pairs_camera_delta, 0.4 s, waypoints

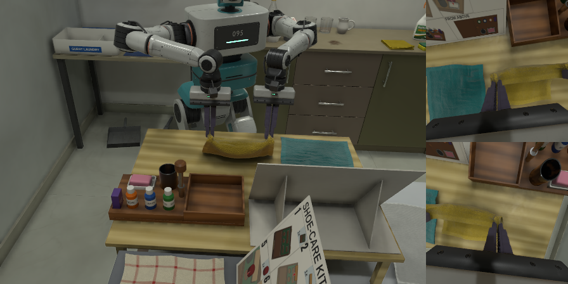R -10 -31 1260, -1 83 56, -100 -4 3, 4. L 191 -24 1254, -4 91 42, -100 -6 3, 4. Base. Camera 809, 2 -83 -56

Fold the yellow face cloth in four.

R: position x=+6 y=-10 z=+51 rotation rx=+0.0 ry=-0.2 rz=+0.0 grip=-4 | L: position x=+6 y=-9 z=+49 rotation rx=+2.7 ry=+0.4 rz=-0.4 grip=-2 | base forward=+0 left=+0 turn_left=+0.0
